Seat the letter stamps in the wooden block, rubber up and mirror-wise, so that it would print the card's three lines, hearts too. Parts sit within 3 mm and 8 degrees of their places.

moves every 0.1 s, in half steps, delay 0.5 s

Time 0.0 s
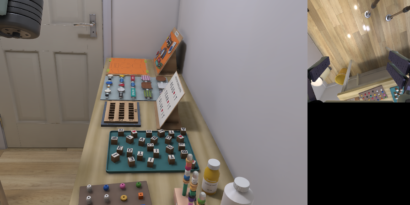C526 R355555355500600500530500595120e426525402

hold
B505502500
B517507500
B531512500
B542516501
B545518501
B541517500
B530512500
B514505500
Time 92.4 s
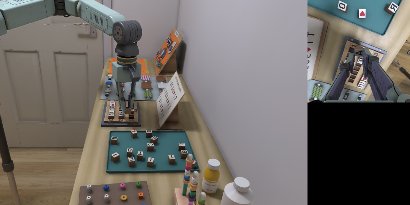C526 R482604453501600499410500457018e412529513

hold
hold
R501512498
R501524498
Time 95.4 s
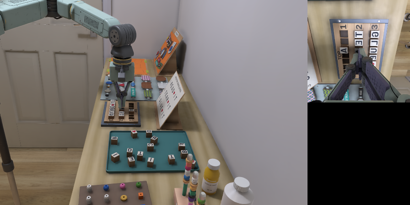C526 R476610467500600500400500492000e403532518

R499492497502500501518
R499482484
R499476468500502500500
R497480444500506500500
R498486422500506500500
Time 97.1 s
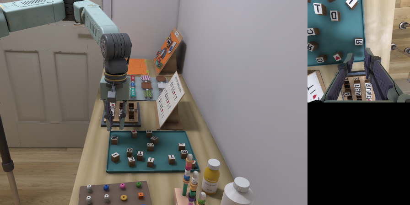C526 R476609426500600501400500502024e429532502

R500502500
R500512500500502500500
R500522500
R500522500
R500516500
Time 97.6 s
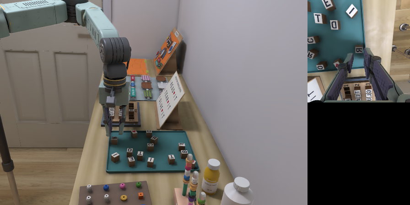C526 R476610423500600500400500502024e431533500

R500510500
R500504500
hold
R500500500500500500486
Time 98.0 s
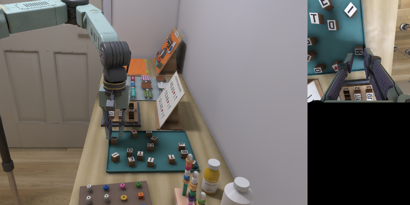C526 R476613423500600500400500503024e431534500

hold
hold
hold
hold
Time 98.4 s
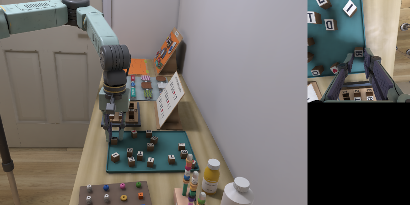C526 R476615423500600500400500503024e431536500

hold
R500498500
R500488500
R500476500
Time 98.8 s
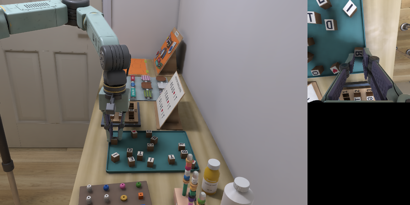C526 R476615423500600500400500503018e431536500

R499470502
R498470504
R501474516
R500480534499498502500
R502482562500494500500
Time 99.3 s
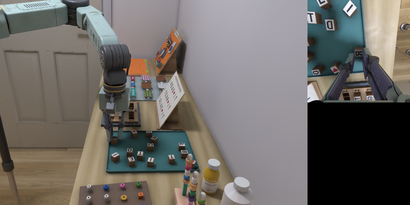C526 R476615423500600500400500503018e431535500

R502482587500494500500
R501486602500494500500
R501492606502494501500
R501498606502494501500e435506538
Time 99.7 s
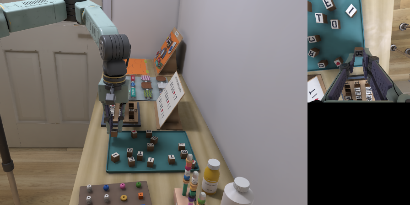C526 R476608425500600500400500503018e429531501

R502504605500494500500
R502510591500494500500
R502514571502494501500
R503514547
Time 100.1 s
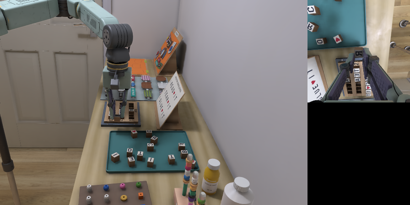C526 R476604439500600499400500499018e417529510

R501512528
R499506511
R499502502
hold
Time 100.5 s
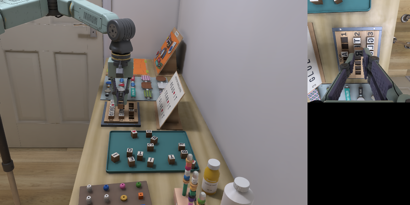C526 R476605465500600499400500494018e403531518

hold
R501512498
R501526498500498500500
R501526498
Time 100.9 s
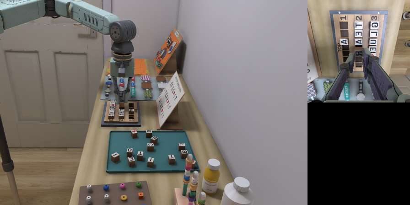C526 R476607472500600500400500493018e400532519

R501518498
R501510498
R500506500
hold
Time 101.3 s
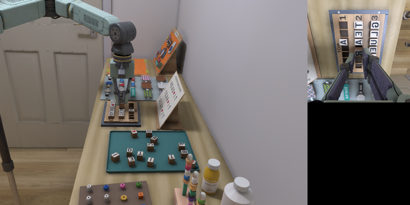C526 R476609472500600500400500492018e401532519

hold
R500506500500500500510
R500506500500500500506
hold
hold
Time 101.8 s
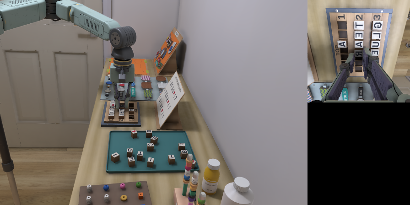C526 R476612471500600500400500492018e401534519

R500488500
R500474500
R500472500500500500476
R498486499
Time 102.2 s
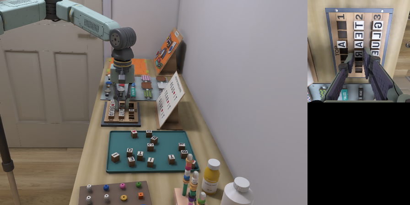C526 R476613471500600500400500492024e401535519

hold
R500500500
hold
hold
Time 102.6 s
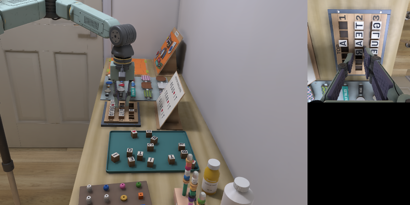C526 R476610471500600500400500492024e401533519

R500512500
R500534500
R501540498
hold
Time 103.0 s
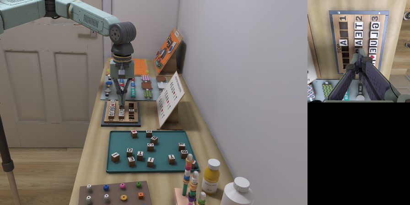C526 R476608471500600500400500492000e401532519

hold
R500506500
R502492496500498500518
R513484484500484500500
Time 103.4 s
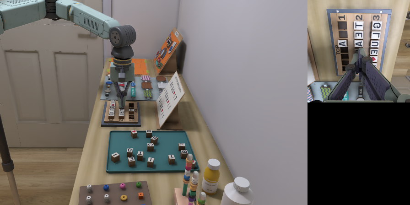C526 R476611471500600500400500492000e401534519

R526482468500466500500
R545486444502442501500
R560486423500422500500
R567488413500414500500
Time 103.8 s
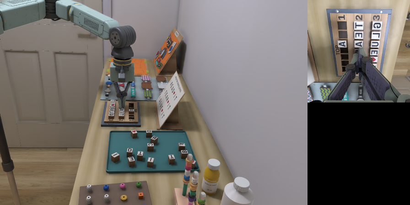C526 R476611471500600500400500492000e401534519

R571490411501408498500
R572494409501406498500
R572498409500404500500
R572500409500406500500e575510422
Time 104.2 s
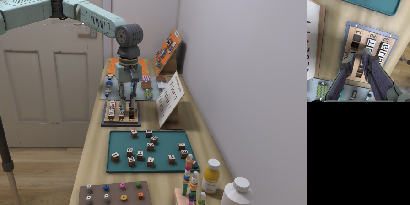C526 R484608462500600500409500459023e409532515

R575500408501404498500
R574502410501406498500
R573504407499406497500
R573508407499404497500
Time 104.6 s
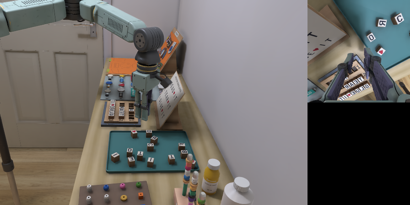C526 R500606442499600500456500410024e429531501

R571512411501408498500
R564514420501418498500
R552514439502434496500
R535510459500454496500
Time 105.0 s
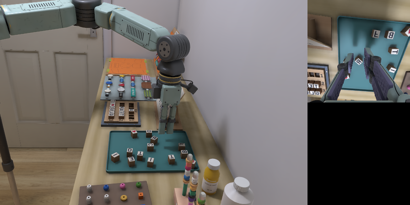C526 R516606422499600500527500404024e446532482

R518508478499474497500
R509504496
hold
hold
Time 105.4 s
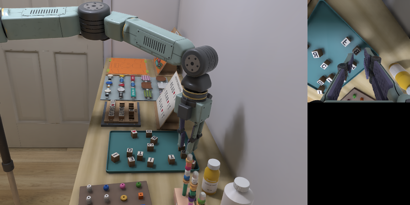C526 R530609403499600500579501439024e457536457

R500500500500500500500
hold
R500502500
hold
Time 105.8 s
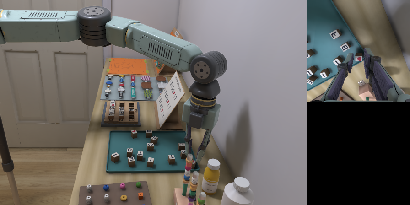C526 R534610399500600500589500454024e459538447

hold
R500512500
R500524500
R500524500
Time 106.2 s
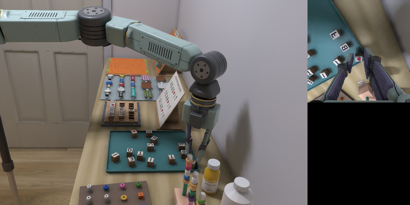C526 R534610399500600500589500454024e459538447

R500518500500498500486
hold
hold
hold
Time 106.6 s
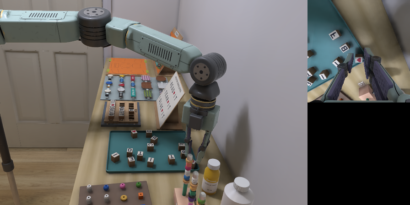C526 R534611399500600500589500454024e459539447

hold
hold
R500498500
R500488500
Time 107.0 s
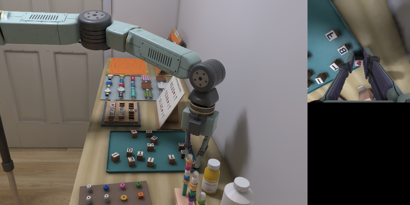C526 R534615399500600500589500455019e459541447

R500478500
R500472500
R499470502
R487476516500498500500
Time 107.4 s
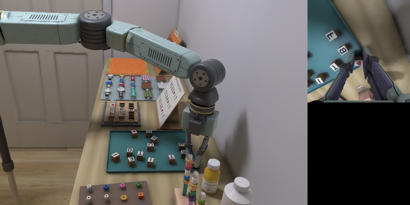C526 R534615399500600500589500455018e459541447

R474484534500494500500
R457486561500488500500
R440484581499482502500
R431486595499480502500
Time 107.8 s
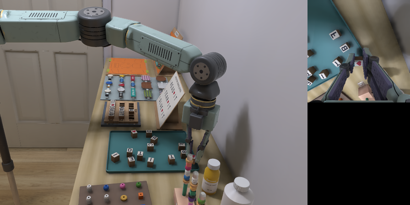C526 R534611399500600500589500455018e459539447

R426490599499480502500
R427492597499480502500
R426494599501480503500
R426496599500480504500
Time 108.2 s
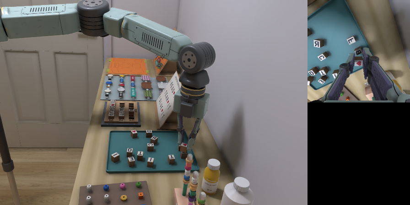C526 R527606409501600500592499461018e456534459

R427498597499480502500e420488585
R427502597499480502500
R427504602501480503500
R427504602501480503500
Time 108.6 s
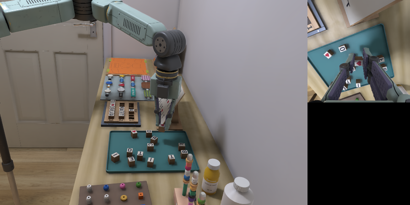C526 R511604430501600500597499475018e443527484

R428508596499480502500
R436512584499482502500
R450512571502486501500
R467510546502490501500
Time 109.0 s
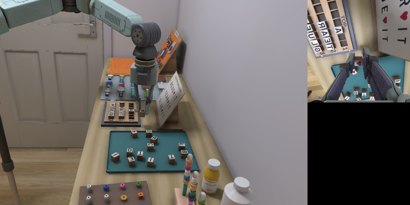C526 R494604452501600500600499490018e426524503

R483508525
R492504512
hold
hold
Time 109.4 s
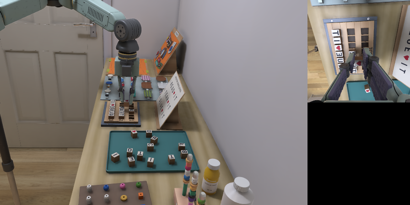C526 R481605469500600499600500503018e405521515

hold
R503514499500498500500
R503526499
R501526498
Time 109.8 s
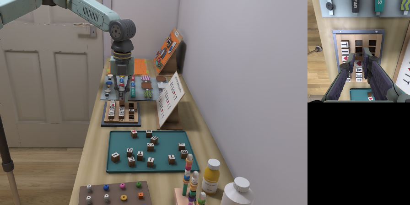C526 R475607476500600500600500507018e399521517

R500518500
R500510500
R500506500
hold
hold
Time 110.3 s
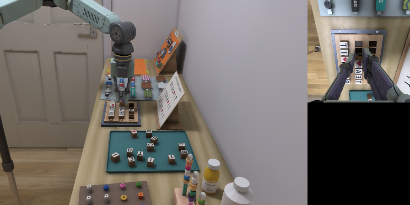C526 R476609476500600500600500508018e400522517

R500504500500500500510
R500504500500500500506
hold
hold
R500492500
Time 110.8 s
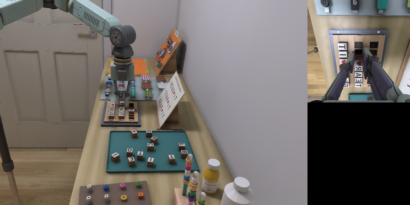C526 R476612476500600500600500508018e400523517

R500476500
R500472500500500500476
R500484500
hold
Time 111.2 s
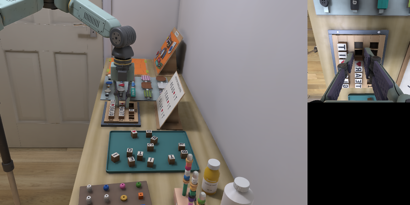C526 R476613476500600500600500508024e400523517

hold
hold
hold
R500512500
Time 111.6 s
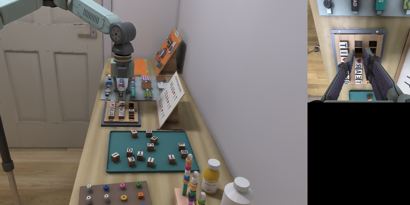C526 R476609476500600500600500508021e400521517

R500536500
R501540498
hold
hold
